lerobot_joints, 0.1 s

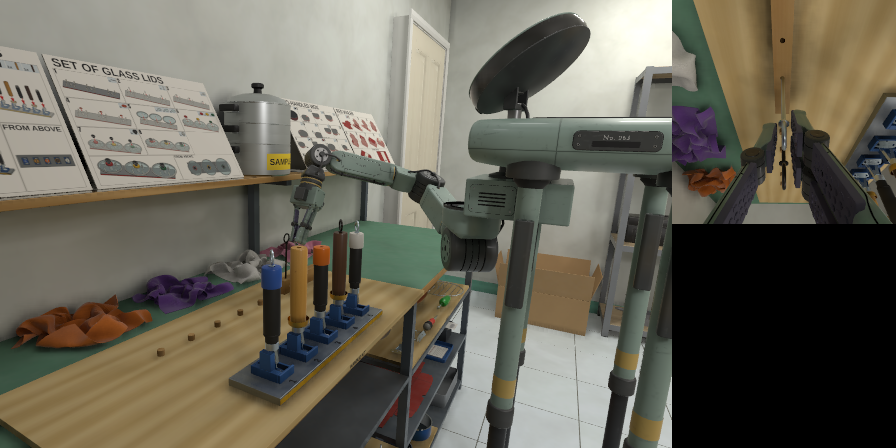R joints 61 106 -73 102 -53 84 136, 689 45 161, 0 42 -91, -100 -1 0, 13. Torso joints 619. Base. Camera 51 986 427, 47 -86 -19, -87 -48 3
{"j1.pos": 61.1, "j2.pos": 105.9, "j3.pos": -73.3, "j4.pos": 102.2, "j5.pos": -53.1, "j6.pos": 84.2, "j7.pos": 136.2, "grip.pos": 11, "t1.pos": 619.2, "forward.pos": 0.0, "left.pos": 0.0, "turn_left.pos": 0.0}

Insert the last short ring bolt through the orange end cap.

{"j1.pos": 61.1, "j2.pos": 105.9, "j3.pos": -73.3, "j4.pos": 102.1, "j5.pos": -53.1, "j6.pos": 84.3, "j7.pos": 136.2, "grip.pos": 0, "t1.pos": 619.3, "forward.pos": 0.1, "left.pos": -0.1, "turn_left.pos": 0.0}
